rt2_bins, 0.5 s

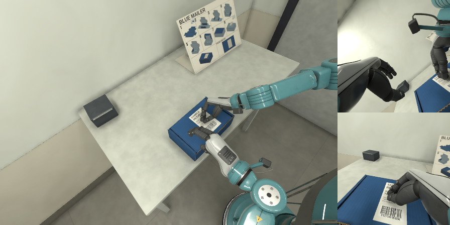R 546 -8 97, 11 56 -82, 98 -20 0, 0, tips 15 40 124, 21 50 125, 5 48 124. L 478 113 187, 74 -2 -67, -67 2 -75, 46, tips 15 -16 124, 21 -78 125, 4 -78 125. Base. Camera 351 306 675, 47 -34 -82, -69 -72 -10

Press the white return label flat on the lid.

0 110 128 129 128 128 128 255 128 128 128 128 128 128 128 128 128 128 128 128 128 128 128 131 128 128 128 128 128 128 128 128 128 128 128 128
